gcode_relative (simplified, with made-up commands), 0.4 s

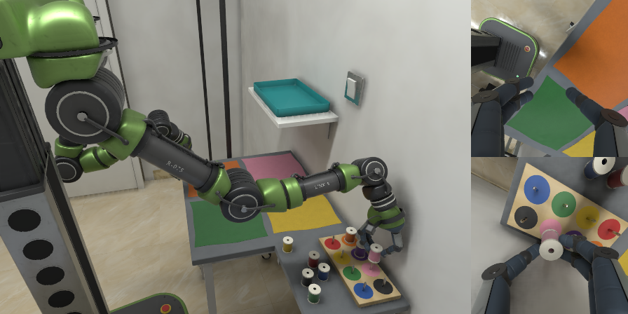R 712 -404 106, 0 0 -100, -33 94 0, 23, tips 0 -20 145, 12 21 146, -12 19 147. L 328 191 132, 0 0 -100, 94 34 0, 46, tips 0 32 146, 12 -31 147, -12 -31 147. Base. Camera 106 -830 777, 34 80 -50, 91 -41 -3

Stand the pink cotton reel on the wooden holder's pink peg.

T1 G91 G1 X-0.1 Y0.5 Z-14.9 A0.3 B0.0 C0.0 S8.2
T2 G91 G1 X0.0 Y0.0 Z0.0 A0.0 B0.0 C0.0 S46.6
